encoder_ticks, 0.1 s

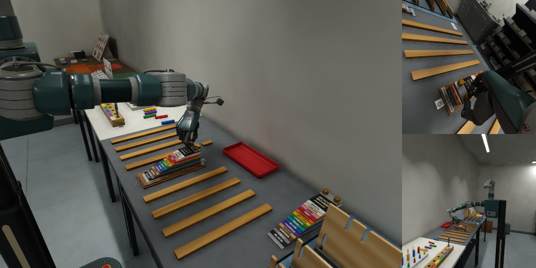R joints 84 8 -107 54 -76 108 13, 545 -56 84, -1 0 -100, -84 -54 1, 11, tips 17 28 106, 18 66 107, 6 43 74, -10 40 66, -21 39 60. Torso joints 771. Base. Camera 119 -808 598, 47 74 -47, 85 -53 0
3003,2136,826,2665,1187,3276,2201,11,17,28,106,18,66,107,6,43,74,-10,40,66,-21,39,60,771,0,0,2048

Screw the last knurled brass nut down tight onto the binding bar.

3026,2135,790,2747,1105,3266,2053,11,17,28,106,18,66,107,6,43,74,-10,40,66,-21,39,59,771,0,0,2048
